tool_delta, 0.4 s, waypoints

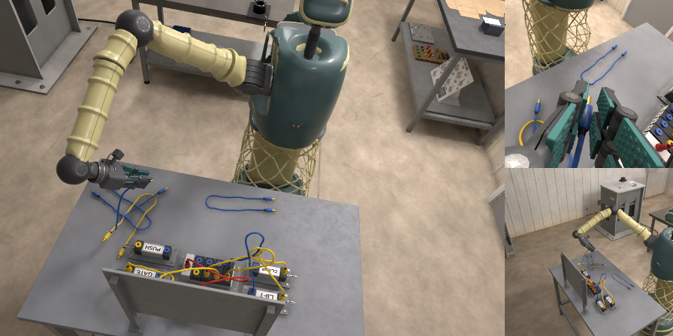R -249 1006 696, 67 65 37, 48 0 -88, 13. Base. Camera 1299, 9 79 61, 99 -11 0

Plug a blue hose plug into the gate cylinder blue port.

R562517420470500525493 B500500500
